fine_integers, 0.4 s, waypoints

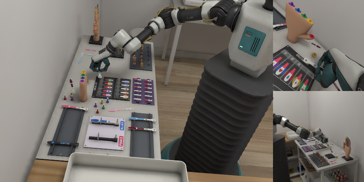R 414 -574 56, 0 -1 -100, 78 -63 0, 0, tips 18 36 106, 19 56 108, 7 44 68, -10 41 59, -22 41 54. Base. Camera 1142 291 854, -60 -49 -63, -69 71 11
41435,-57429,5568,28277,13559,-18,0,1754,3562,10606,1864,5563,10765,667,4392,6774,-980,4129,5943,-2164,4051,5386,0,0,0

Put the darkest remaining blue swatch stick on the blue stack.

44142,-44518,5545,24836,19252,-30,1,1778,3851,10518,1866,5360,10653,658,4389,6839,-988,4146,5923,-2132,4051,5381,-11,2,-3
